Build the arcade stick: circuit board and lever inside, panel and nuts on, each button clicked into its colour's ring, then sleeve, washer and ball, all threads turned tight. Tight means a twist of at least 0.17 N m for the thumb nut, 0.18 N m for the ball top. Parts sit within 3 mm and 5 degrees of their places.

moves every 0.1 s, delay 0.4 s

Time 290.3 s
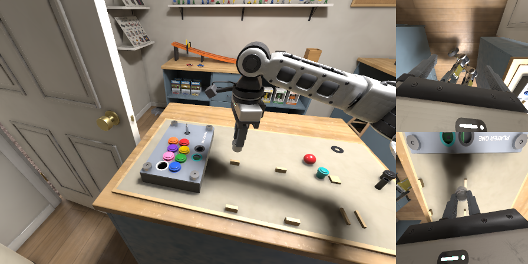C537 R524577340500600500498500600023e590539310 L395560247500600500543500590110e374536185

R448500491500486500500
R448500491501486500500
R450500492501487501500
R455501493500488501500e458494501
R470505495500492500500 Le501498499
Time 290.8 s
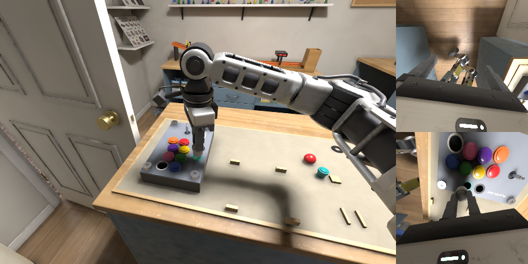C537 R495577335500600499473501596023e566539321 L395560248500600500543500590110e374536186

R485509498500496500500
R495508499500499501500
hold
hold
hold
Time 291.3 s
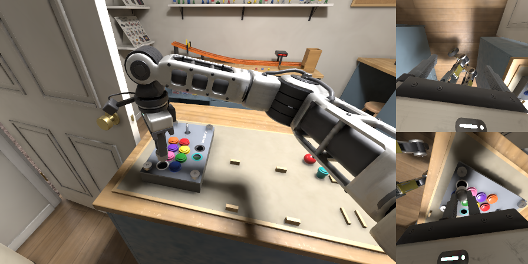C537 R473579332501600500454500589023e544538322 L395560248500600500543500590110e374536186

hold
R500507500
R500513500
R501517500
R500517500
R500514499
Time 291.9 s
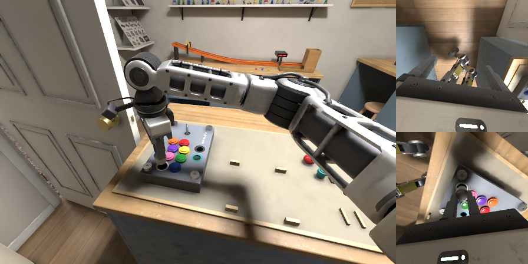C537 R472581331500600500453500589023e543539322 L395561247500600500543500590110e374536185

R500510500
R500505500
hold
R500501500
hold
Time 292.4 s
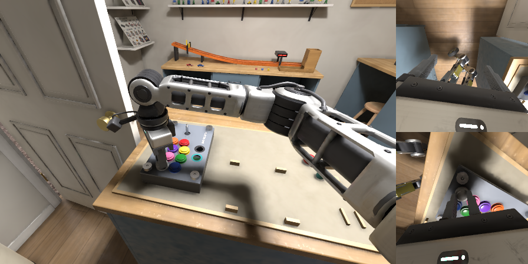C537 R472589331500600500453500589023e543543322 L395561248500600500543500590110e374536185

R500502500
R500506500
R500510500
R500514500
R500517500
R500517500
hold
R500518500
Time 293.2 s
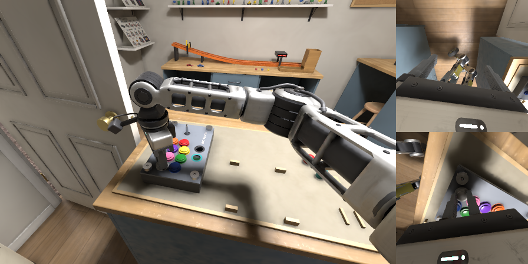C537 R472590332500600500454499589023e543544322 L395561248500600500543500590110e374536186

R500517500
R500512500
R500506500
R500503500
R500500500
R500499500
hold
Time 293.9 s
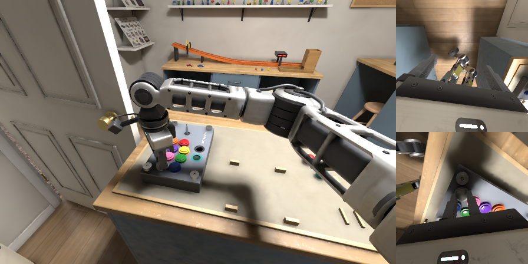C536 R472590332500600500454500589023e543544322 L395561248500600500543500590110e374536186

hold
R499499500500500500510
R499499500500500500507
hold
hold
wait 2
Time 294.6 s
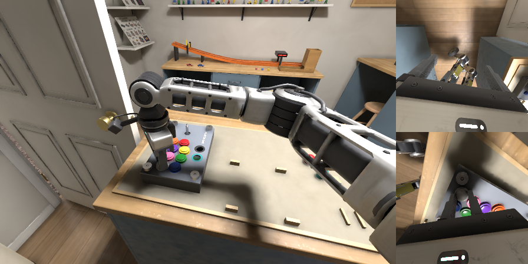C537 R472590331500600500454500589033e544544322 L395561248500600500543500590110e374536185

R504491500500500500494
R511483500
R528486500
R545495500
R554500500
R554500500
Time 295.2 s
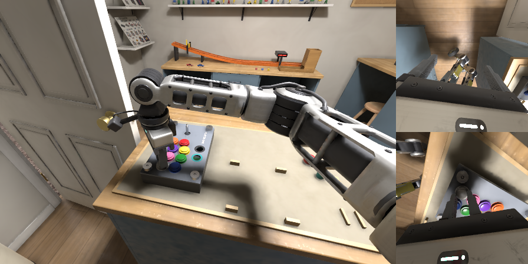C537 R473587331500600500453500588024e544543322 L395561247500600500543500590110e374536185

R553500499
R554500500
R554500500
R554501500
R554500500
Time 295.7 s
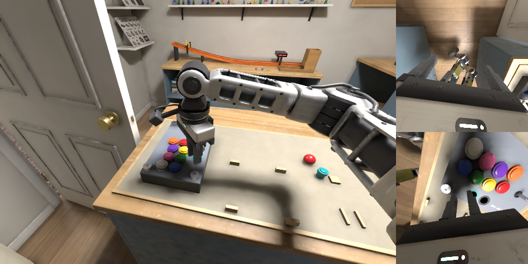C537 R495585331499600500454499589024e566543320 L395561247500600500543500590110e374536185

R554500500e543493469
R553500499e539491467
R553500500e536492464
R554500500e533492462
R554500500
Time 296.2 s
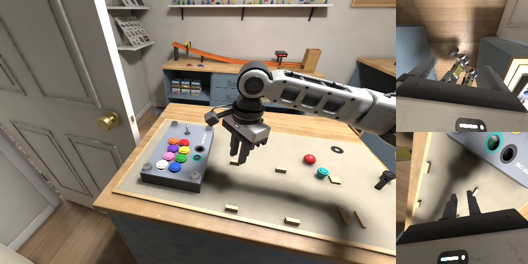C537 R528585331499600500453499589024e593543308 L395561248500600500543500590110e374536185

R554500500
R553500500
R553500500
R553501500
R550506500
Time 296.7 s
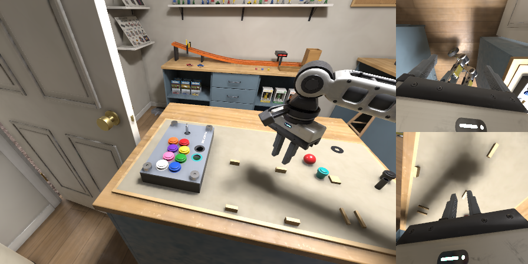C537 R554585331499600500453499588024e612538288 L395560247500600500543500590110e374536185

R543511500
R526514500
R510515500
R502510500
R500504500
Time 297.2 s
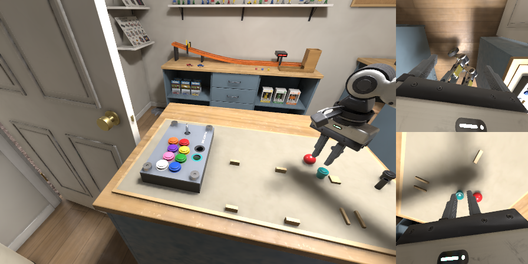C537 R583586330499600500454499589024e621533269 L395560248500600500543500590110e374536185

hold
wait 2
R499507500
R500513500
R500514500
R500511500
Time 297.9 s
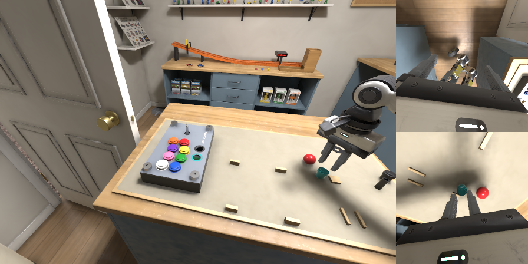C537 R590591330500600500454500589024e621532265 L395560248500600500543500590110e374536185

R500507500
hold
hold
R500502499499500500488
hold
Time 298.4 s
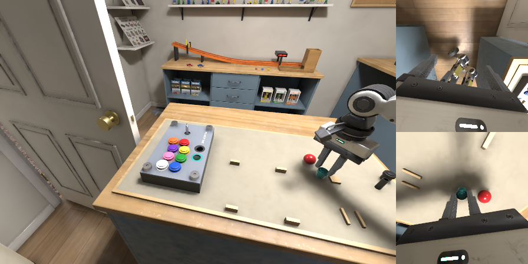C537 R590597330500600500454500589024e621532266 L395560248500600500543500590110e374536185

hold
hold
hold
hold
R500493501
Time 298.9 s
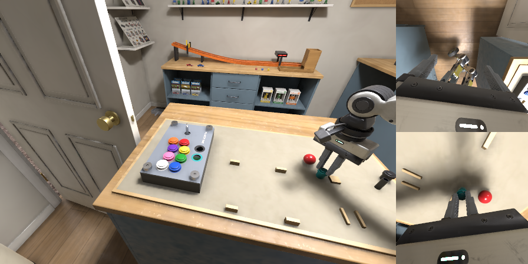C537 R590597330500600500454500589017e621532266 L395561248500600500543500590110e374536186

R498481501
R492467501
R482460501
R469465503
R459476504
R452488504500501500500
R449496505
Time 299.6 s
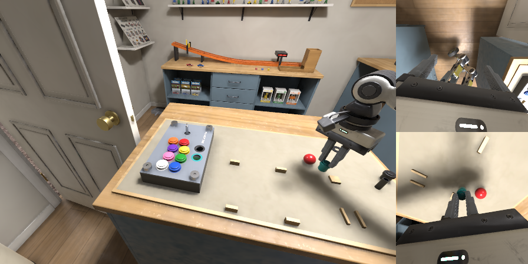C537 R587586331500600500454500589017e621532266 L395560248500600500543500590110e374536185

R448500505e481507538
R449500505e477504539
R449500505500501500500
R449500505
R449501505
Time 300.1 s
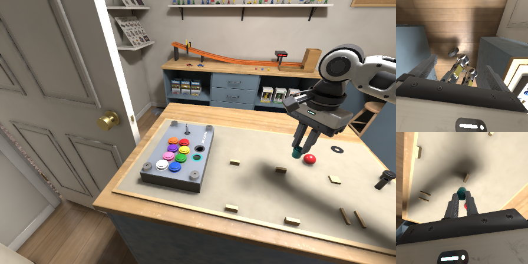C537 R564578333500600500454500589017e616536282 L395560248500600500543500590110e374536185

R449501505
R448500504500501501500
R449500504
R449500505
R449500505e457496521
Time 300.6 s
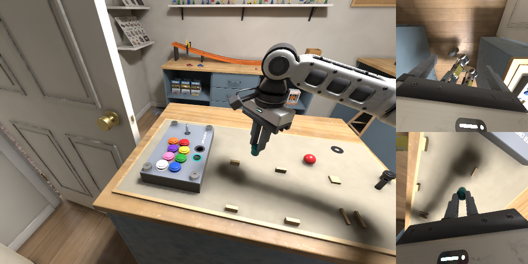C537 R538578335500600500455500589017e600539302 L395561248500600500543500590110e374536185

R451500504501501500500e457497517
R457501504e460498513
R472506502
R487509501
R496507501
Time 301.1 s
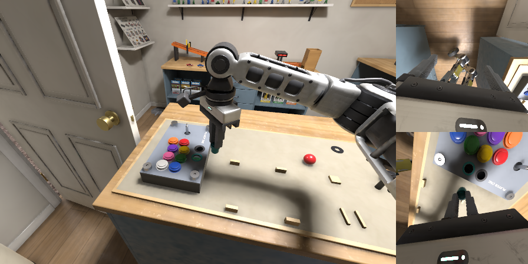C537 R510578338500600499456501590017e577540317 L395560247500600500543500590110e374536185

hold
R500501500
hold
hold
R500506500
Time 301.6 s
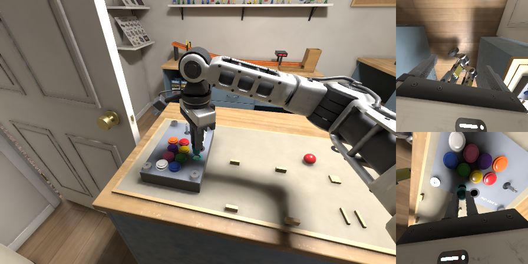C537 R497580339500600500457500590017e565540321 L395560247500600500543500590110e374536186

R501513500
R501517500
R500517500
R500514499
R500510500
R500505500
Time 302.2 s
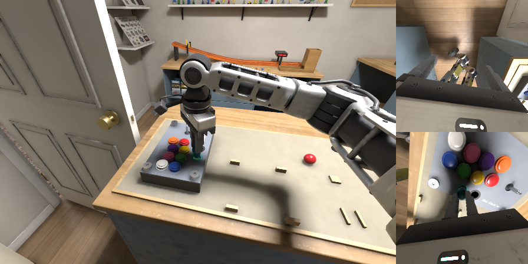C537 R497584339500600500457500590017e566542321 L395560248500600500543500590110e374536185

R500502499
hold
hold
R500506499
R500510499
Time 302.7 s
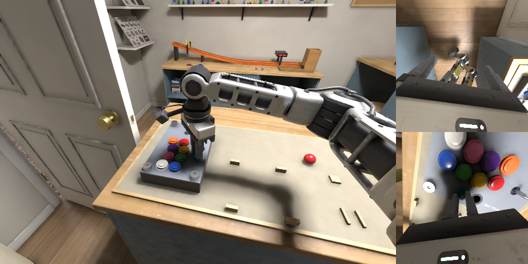C537 R497589339500600500457500590017e566545320 L395560248500600500543500590110e374536185

R500514499
R500517499
hold
R500517499
hold
R500516499
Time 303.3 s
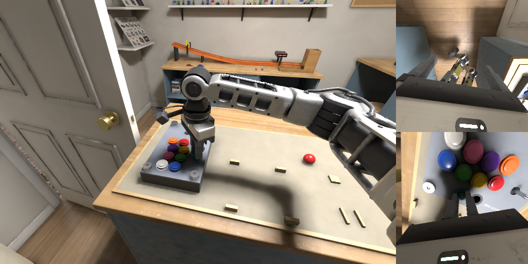C536 R497590340499600501457498590017e566545321 L395560248500600501543500590110e374536186

R500511499
R500506499
R500502499
R500499499
R500498499
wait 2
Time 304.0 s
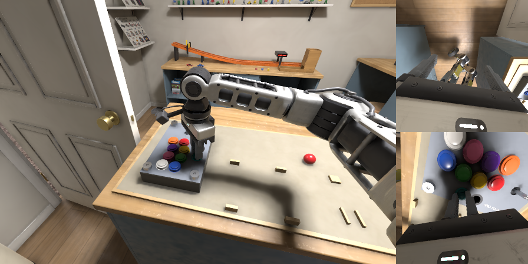C537 R497590340500600501457499590017e566545320 L395560248500600500543500590110e374536186

R500498499499500500510
R500498499499500500506
R500498499500500500500
hold
hold
hold
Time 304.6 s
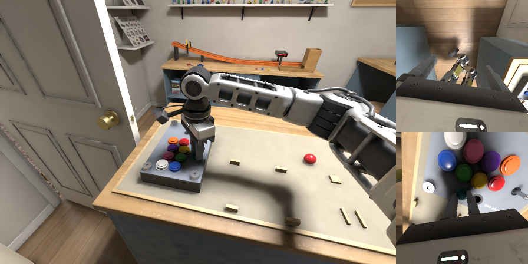C537 R497589339500600500457500590027e566545320 L395560248500600500543500590110e374536186

R503491500
R510484499
R527487498
R545495496
R553499496
R553500496e548494477
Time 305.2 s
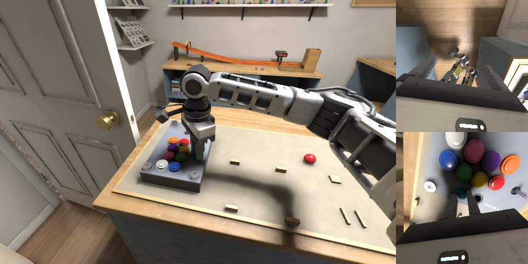C537 R498588339500600500457500590023e566544320 L395560247500600500543500590110e374536185

R552500495e545493474
R553500495
R554501496
R553500496
R553500496
